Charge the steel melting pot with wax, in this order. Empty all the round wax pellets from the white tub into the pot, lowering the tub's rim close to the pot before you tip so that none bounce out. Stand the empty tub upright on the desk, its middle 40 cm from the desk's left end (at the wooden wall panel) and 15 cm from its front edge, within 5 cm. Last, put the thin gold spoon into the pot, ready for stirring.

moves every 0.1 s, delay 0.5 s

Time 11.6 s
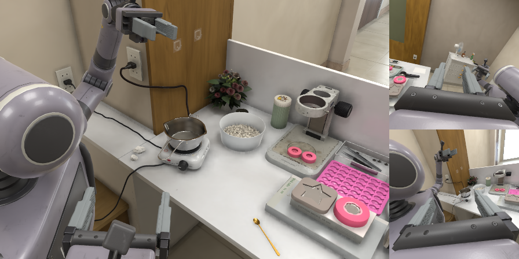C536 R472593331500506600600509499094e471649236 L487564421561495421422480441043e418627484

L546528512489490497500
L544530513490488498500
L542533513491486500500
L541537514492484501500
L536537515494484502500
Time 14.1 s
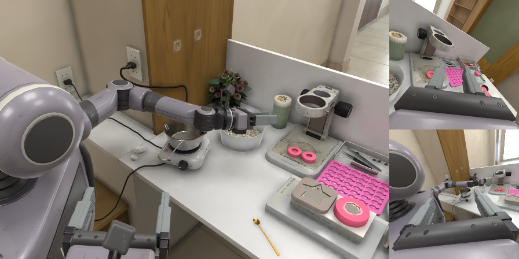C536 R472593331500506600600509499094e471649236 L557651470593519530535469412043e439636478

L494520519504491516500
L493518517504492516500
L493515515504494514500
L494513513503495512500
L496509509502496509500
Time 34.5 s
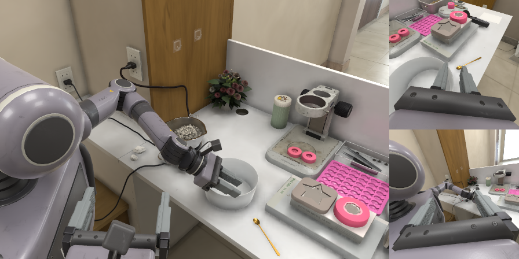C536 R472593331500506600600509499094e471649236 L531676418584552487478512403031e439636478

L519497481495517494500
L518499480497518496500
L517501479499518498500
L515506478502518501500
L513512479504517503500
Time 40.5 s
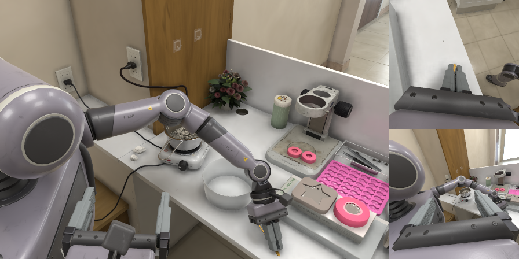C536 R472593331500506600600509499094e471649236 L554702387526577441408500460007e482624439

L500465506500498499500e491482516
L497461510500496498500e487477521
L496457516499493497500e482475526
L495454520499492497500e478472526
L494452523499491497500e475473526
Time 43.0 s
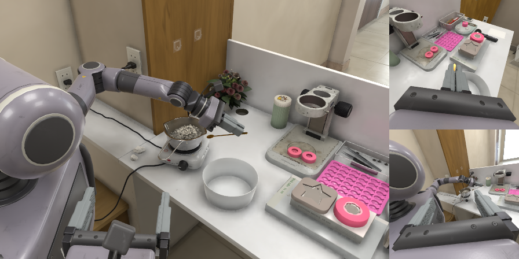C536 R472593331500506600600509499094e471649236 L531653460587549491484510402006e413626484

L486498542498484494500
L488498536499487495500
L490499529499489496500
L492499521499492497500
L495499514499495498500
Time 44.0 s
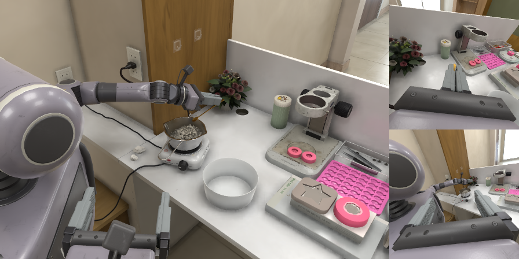C536 R472593331500506600600509499094e471649236 L517652500588532535536501407006e397637481

L497521498
L495524497
L493520496
L491516496
L489512496
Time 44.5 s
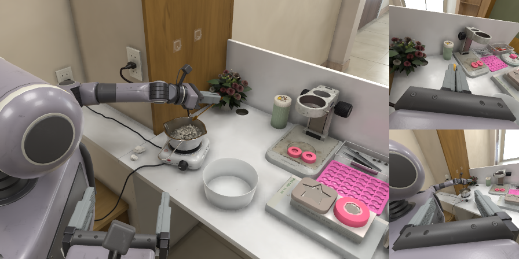C536 R472593331500506600600509499094e471649236 L516652501588531536538500407006e397638481

L488510495
L487509495
L487509495
L487509495
L488508495
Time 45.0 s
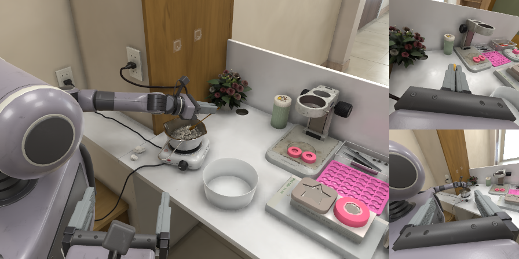C536 R472593331500506600600509499094e471649236 L513663499588532536538500407006e393643478

L490506496
L495504498
hold
L500500500
hold
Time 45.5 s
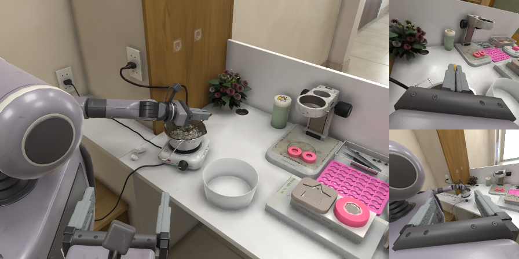C536 R472593331500506600600509499094e471649236 L506667496588532536538501407006e386647475

hold
L500500500500500500522
hold
hold
hold
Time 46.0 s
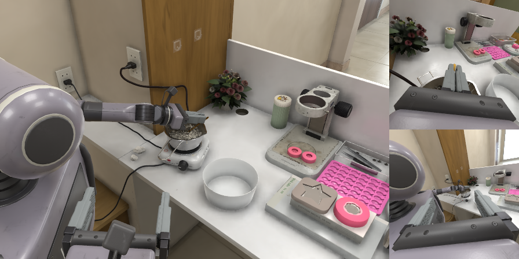C536 R472593331500506600600509499094e471649236 L504669496588532536538501407006e384648474

hold
hold
hold
hold
hold
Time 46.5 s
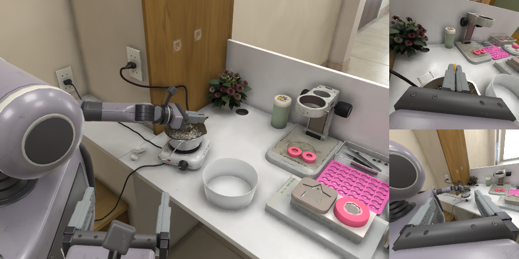C536 R472593331500506600600509499094e471649236 L504669496588532536538501407026e384648474

L500489500
L500476499
L500468495499500501500
L499466490498500502500
L498466482498500505500
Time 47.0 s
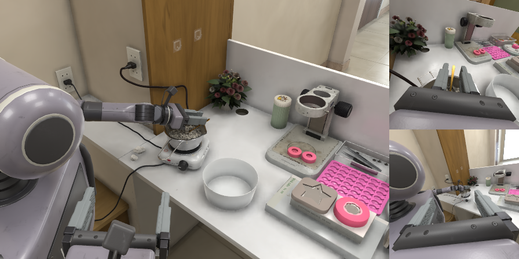C536 R472593331500506600600509499094e471649236 L504669496588532536538501407028e384648474

L496467475498500507500
L496471475498500507500
L497478480498500506500
L498484486498500504500
L498489490499500502500
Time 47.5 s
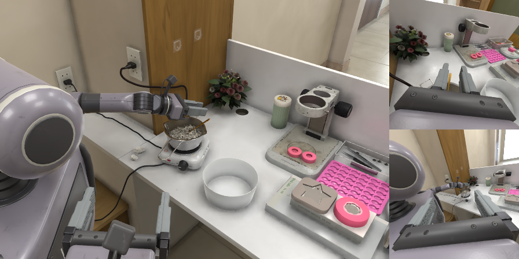C536 R472593331500506600600509499094e471649236 L504655493587535535538500407028e385640476

hold
hold
hold
hold
L500500500
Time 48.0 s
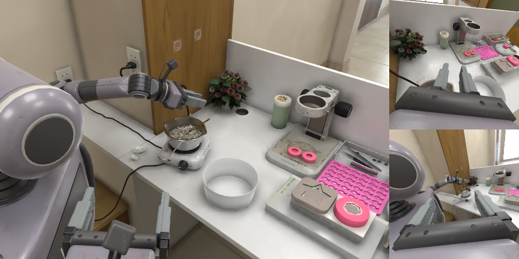C536 R472593331500506600600509499094e471649236 L502642482583545534538500407028e390636479

hold
hold
hold
hold
hold
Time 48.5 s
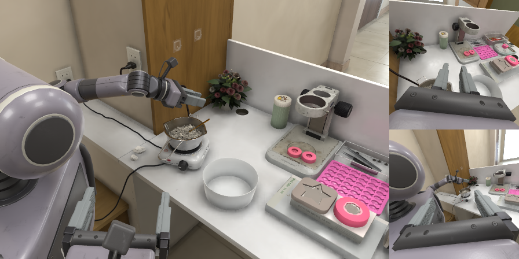C536 R472593331500506600600509499094e471649236 L502641481583545534538500407028e390636479

hold
hold
hold
hold
hold
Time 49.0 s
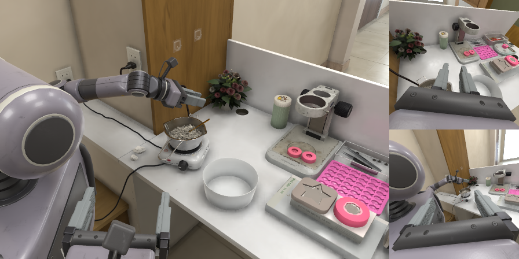C536 R472593331500506600600509499094e471649236 L502641481583545534538500407028e390636479

hold
hold
hold
hold
hold
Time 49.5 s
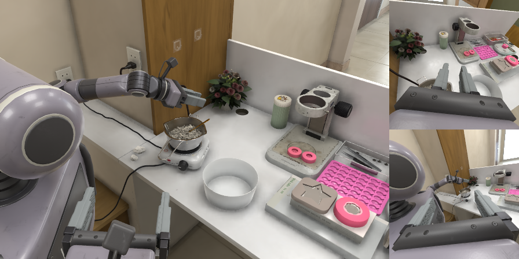C536 R472593331500506600600509499094e471649236 L502641481583545534538500407028e390636479

hold
hold
hold
hold
hold
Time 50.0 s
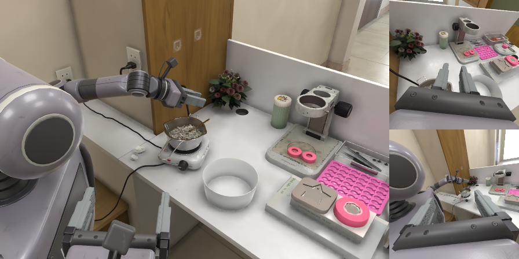C536 R472593331500506600600509499094e471649236 L502641481583545534538500407028e390636479

done
